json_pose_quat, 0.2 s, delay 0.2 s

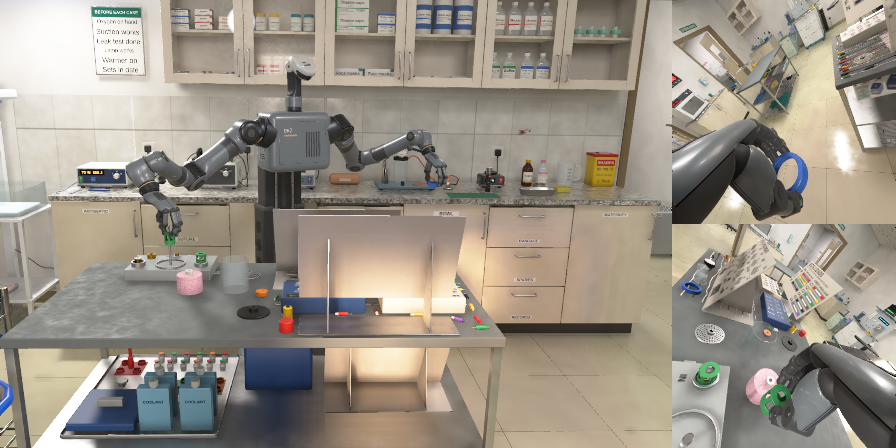R 429 -636 187, 1 0 -100, 88 47 1, 27, tips 17 25 124, 26 69 125, 6 68 124, -14 43 57. L 270 598 238, -1 0 -100, -99 -16 1, 50, tips 17 -13 123, 27 -80 124, 6 -79 124, -14 -43 56. Base. Camera 2237 -1049 656, -84 49 -24, 50 87 2
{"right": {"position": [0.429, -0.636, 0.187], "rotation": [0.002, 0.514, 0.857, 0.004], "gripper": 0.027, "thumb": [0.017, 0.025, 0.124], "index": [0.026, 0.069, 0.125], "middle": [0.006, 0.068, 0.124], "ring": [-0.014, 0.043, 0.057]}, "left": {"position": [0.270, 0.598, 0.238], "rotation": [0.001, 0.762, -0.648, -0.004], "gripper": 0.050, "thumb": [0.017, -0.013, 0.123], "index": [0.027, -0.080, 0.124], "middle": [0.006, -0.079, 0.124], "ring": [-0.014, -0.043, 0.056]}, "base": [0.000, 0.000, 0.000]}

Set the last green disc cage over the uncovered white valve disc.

{"right": {"position": [0.348, -0.681, 0.161], "rotation": [-0.005, 0.515, 0.857, 0.003], "gripper": 0.013, "thumb": [0.018, 0.036, 0.121], "index": [0.026, 0.064, 0.124], "middle": [0.006, 0.063, 0.122], "ring": [-0.013, 0.043, 0.056]}, "left": {"gripper": 0.035, "thumb": [0.018, -0.030, 0.121], "index": [0.026, -0.071, 0.123], "middle": [0.006, -0.070, 0.122], "ring": [-0.013, -0.043, 0.056]}}
